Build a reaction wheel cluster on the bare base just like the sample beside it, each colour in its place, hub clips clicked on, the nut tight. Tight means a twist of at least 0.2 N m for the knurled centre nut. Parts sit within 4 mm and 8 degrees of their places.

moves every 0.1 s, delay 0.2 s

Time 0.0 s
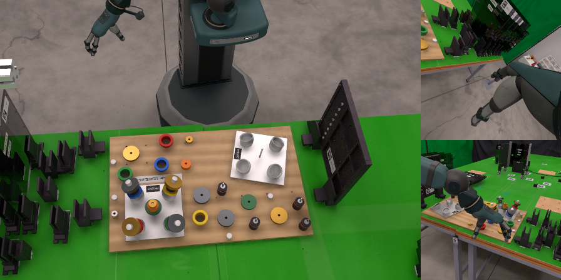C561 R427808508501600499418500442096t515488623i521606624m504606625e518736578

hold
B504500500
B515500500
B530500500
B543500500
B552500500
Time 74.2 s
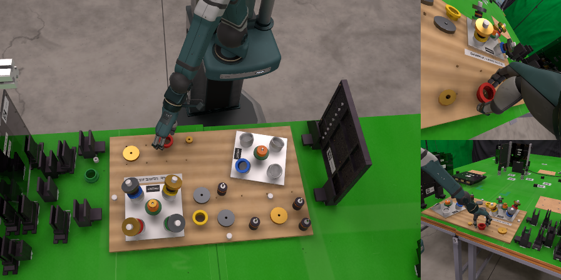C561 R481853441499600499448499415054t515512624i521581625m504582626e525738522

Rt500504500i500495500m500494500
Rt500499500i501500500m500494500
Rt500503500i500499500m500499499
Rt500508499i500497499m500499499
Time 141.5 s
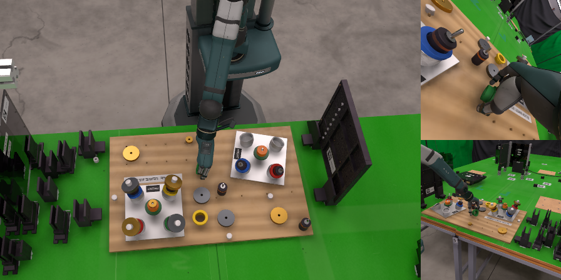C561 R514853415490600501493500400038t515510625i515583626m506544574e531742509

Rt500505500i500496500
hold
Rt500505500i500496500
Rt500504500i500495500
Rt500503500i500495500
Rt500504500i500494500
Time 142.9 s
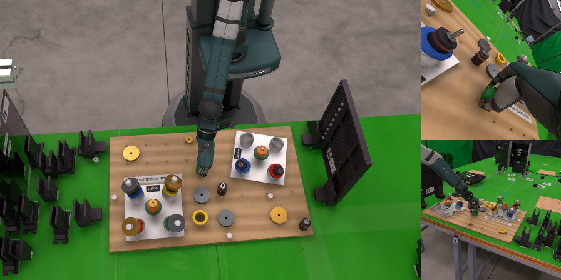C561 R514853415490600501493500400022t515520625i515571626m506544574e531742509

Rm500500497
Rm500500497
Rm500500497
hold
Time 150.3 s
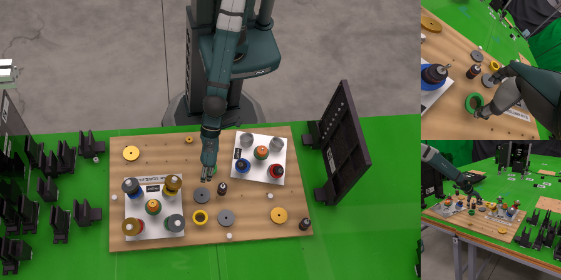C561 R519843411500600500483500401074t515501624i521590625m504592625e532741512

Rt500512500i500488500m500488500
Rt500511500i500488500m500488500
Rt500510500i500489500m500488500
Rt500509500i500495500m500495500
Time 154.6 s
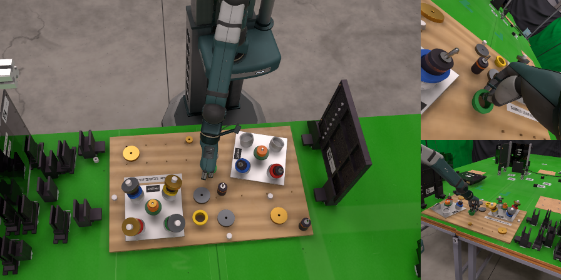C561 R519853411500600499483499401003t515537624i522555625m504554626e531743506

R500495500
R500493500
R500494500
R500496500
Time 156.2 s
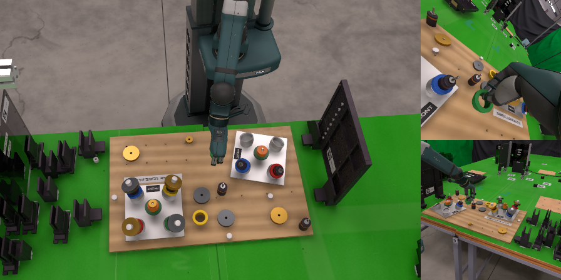C561 R526830415496600496493496400003t515537624i522555625m504554626e535738522

R536499517497486505500
R535501517497485505500
R534502517497485505500
R533502516498486505500
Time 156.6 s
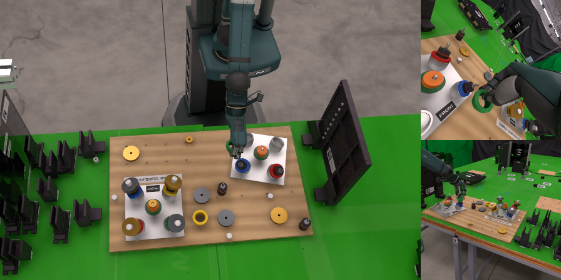C561 R540828421490599490514491401003t515537624i522555625m504554626e537736532

R532502515499486505500
R532502515499485505500
R531501515499485505500
R529502515499486505500
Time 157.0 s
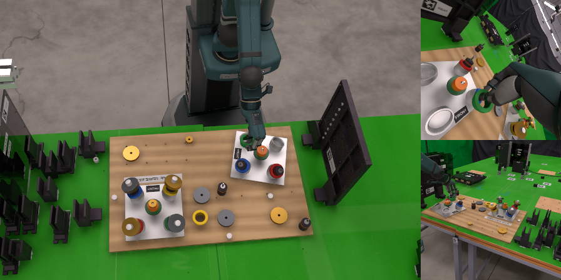C561 R552828427485598485533490406003t515537624i522555625m504554626e538736537

R529502514499486506500
R528501513500485506500
R528501514500486506500
R527502514500486506500
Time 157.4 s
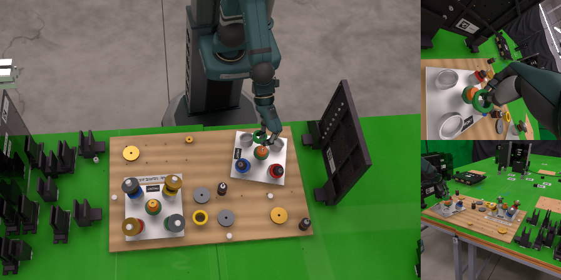C561 R564829432480596479553493416003t515537624i522555625m504554626e537735540

R526502513500486506500t502508498m500496498
R526501512501486506500
R525501513501486506500
R524503513501486506500
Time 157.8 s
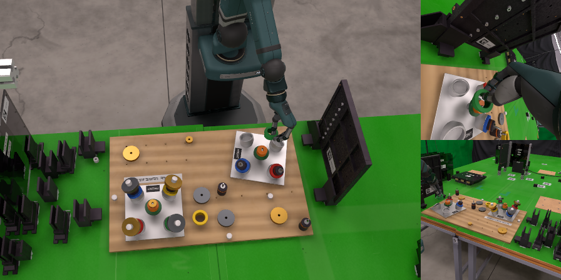C561 R576830438476593474572500431002t516537624i522555625m504554626e537735540

R523504511501486506500
R520508509501488506500
R516513507501490505500
R510519504501493504500
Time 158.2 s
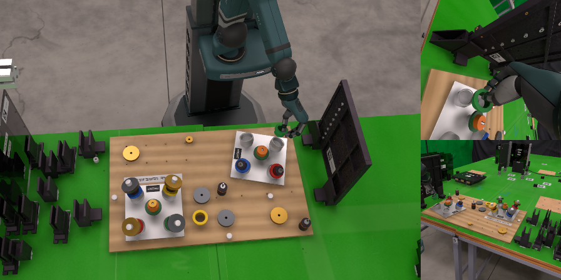C561 R585831442472591470585509448002t516537625i522555625m504553625e538735538

R505522500500496502500
R501519498
R498514498500501500500
R498507499
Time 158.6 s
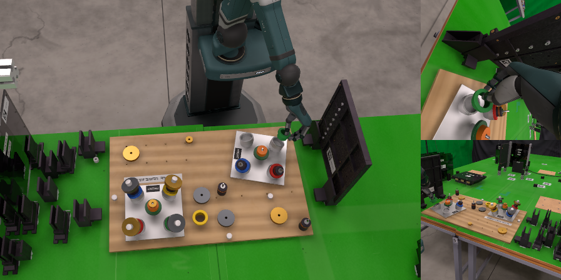C561 R589839442470590468588514455002t516537625i522555625m504553625e542736533

Rt500508497i499495498
hold
hold
hold
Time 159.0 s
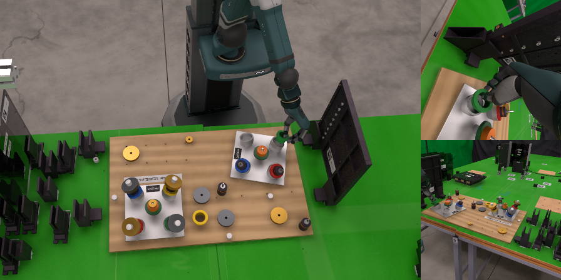C561 R588842442470590469588514455002t516537624i521555625m504553625e543736531

hold
hold
R499503498503498504500
R498505497505496507500
R498505496504498505500
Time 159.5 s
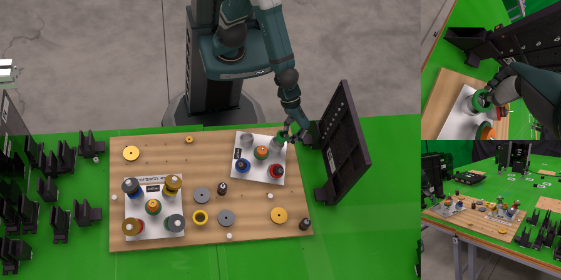C561 R588842442470590469588514455002t516537624i521555625m504553625e543736531

R498504498
hold
hold
hold
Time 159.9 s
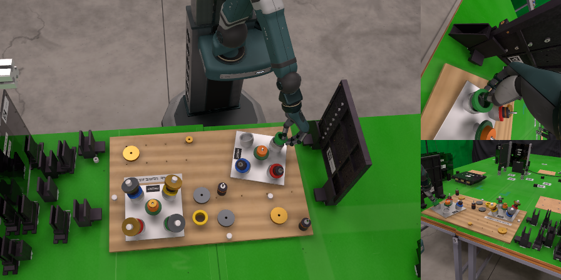C561 R587844441465590473588522458002t516537624i521555625m504553625e545737527

R499501500
R499502500499501499500
R499502500
R499502499
R499502499
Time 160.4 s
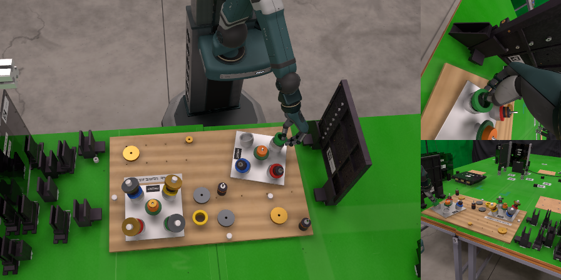C561 R587845441466590472588520457002t516537624i521555625m504553625e545737527

R499502499
R499502499t499508498
R499502499
hold
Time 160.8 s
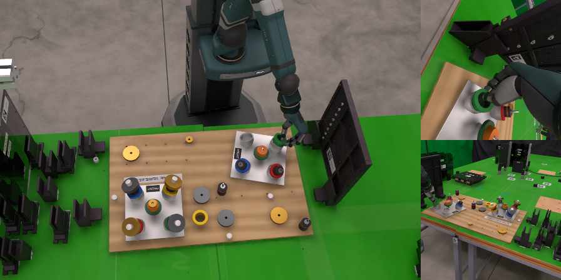C561 R586846441466590472588521457002t516537624i521555625m504553625e545737526

hold
hold
R499502499500501500500
R498503499
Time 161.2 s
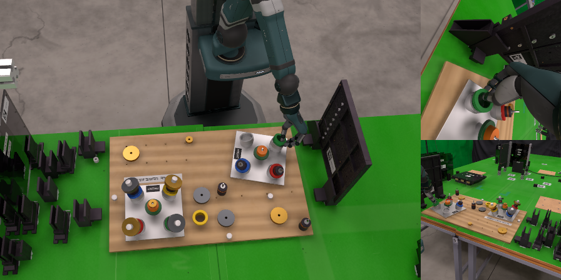C561 R586846441465590472588521457002t515537624i521555625m504553625e545737526

R498504499
R499504499
R499503499
R499502499499501499500
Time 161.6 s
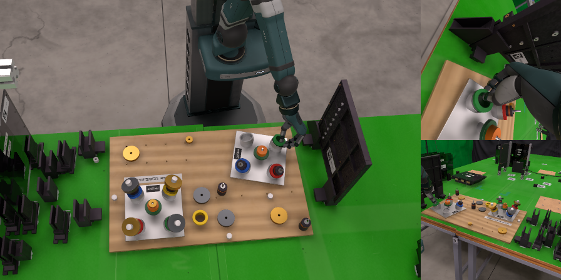C561 R585847440465590472588520456002t515537624i521555625m504553625e545737525

R499502499
R499502499500500500500
hold
R499502500
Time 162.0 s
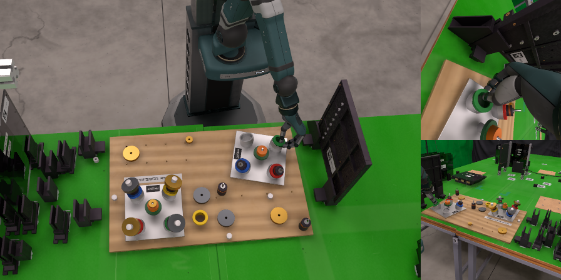C561 R585848440466590472587519456002t515537625i521555625m504552625e545737525

Rm501499500
hold
Rt499506498i500496499m500499500
Rt500502500i500499500m500499500
Rt500499500i500501500m499501500
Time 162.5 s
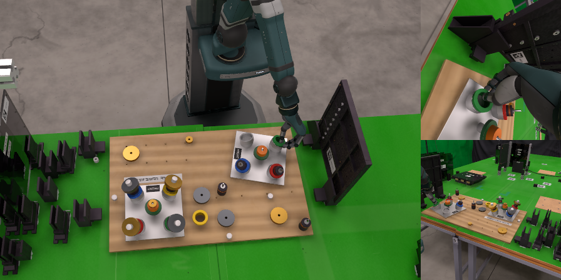C561 R585848440466590471588519456002t516537625i521555625m504553625e545737525

Rt500497500i500503500m500503500
Rt500495499i500505499m500506500
Rt499492500i500509500m500511501
Rt499494499i500507500m500514501
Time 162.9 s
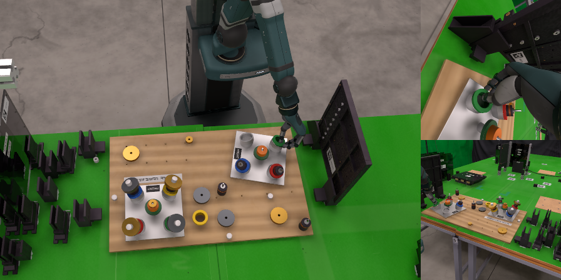C561 R585848440466590472588519456005t516535625i521557625m504553624e545737525

Rt500497500m500508501
Ri500501500m500503501
hold
R500499500m500499500
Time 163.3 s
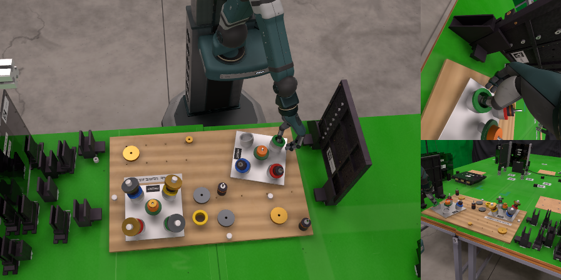C561 R585848440466590472587520456022t515528624i521565625m504565625e546737525

R502493502501499500500
R504487504501498501500
R505486504
R505489503500499500500
R503494502
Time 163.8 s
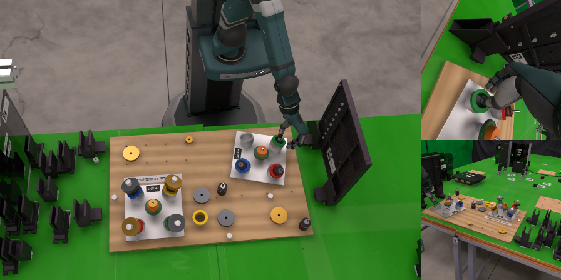C561 R586846440465590472588520457022t515528624i521565625m504565625e545737526

hold
hold
hold
R504490500501500500500t500489500i500511500m500511500
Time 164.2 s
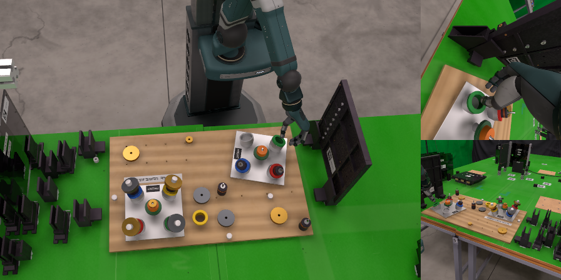C561 R587842442466590472588521458022t515528624i521565625m504565625e544737528

R507481498501500499500
R508483486500505496500
R507490472499511493500
R506494464499514491500
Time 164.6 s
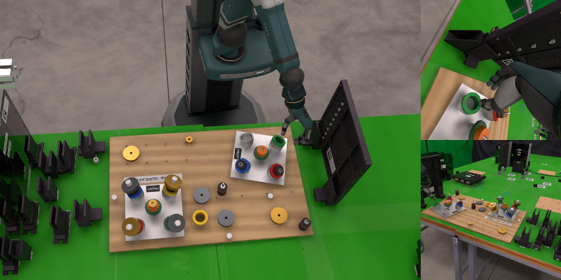C561 R589837441467590473588520457040t515520625i521574625m504574625e543736530

R505494461500515491500
R506494459500515491500
R506495456500515490500
R506495455500515491500
